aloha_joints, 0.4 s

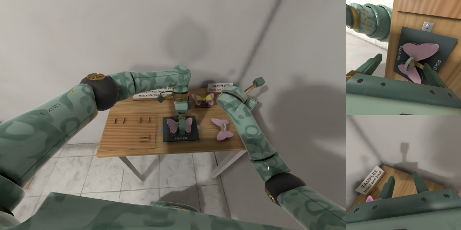R joints 35 12 -31 98 8 -117 -77, 584 -263 137, 61 -59 -54, -70 -72 -1, 48. L joints 81 3 -98 51 141 -107 1, 466 14 55, -46 -9 -88, 87 15 -47, 110. Torso joints 337. Base. Head 7 53. Camera 140 9 559, 60 7 -80, 12 -99 0
[1.418, 0.047, -1.702, 0.892, 2.464, -1.866, 0.013, 1.00, 0.604, 0.202, -0.539, 1.715, 0.148, -2.044, -1.343, 0.44, 0.337, 0.000, 0.000, 0.000, 0.123, 0.927]

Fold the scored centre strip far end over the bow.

[1.461, 0.074, -1.740, 0.972, 2.504, -1.841, 0.043, 1.00, 0.604, 0.203, -0.539, 1.714, 0.147, -2.042, -1.342, 0.44, 0.337, 0.000, 0.000, 0.000, 0.121, 0.926]
